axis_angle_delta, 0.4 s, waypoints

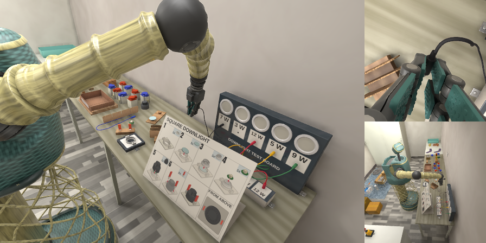R 792 -154 180, 5 17 -98, 20 -97 -16, 11. Base. Camera 203 -853 685, 51 68 -53, 81 -58 4

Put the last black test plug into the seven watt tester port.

position: -1.5 -8.5 -2.1; rotation: -0.15 -0.09 0.98 41.3; gripper: 0.0
base: 0.0 0.0 0.0
